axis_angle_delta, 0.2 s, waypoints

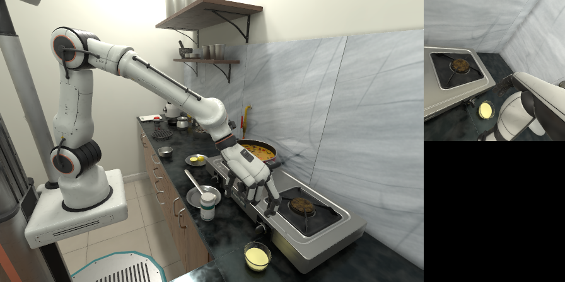R 533 -374 200, -1 2 -100, 51 -86 -2, 117, tips 21 -3 177, 34 136 178, 9 135 178, -14 57 94, -30 55 85. Camera 199 -756 611, 43 82 -39, 89 -46 2

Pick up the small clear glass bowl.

position: -0.1 -4.5 -3.0; rotation: -0.55 -0.11 0.83 1.9; gripper: 11.2; thumb: 0.0 0.6 0.1; index: 0.0 -0.1 0.0; middle: 0.0 -0.3 0.0; ring: 0.0 0.0 -0.1; little: 0.0 0.1 -0.1
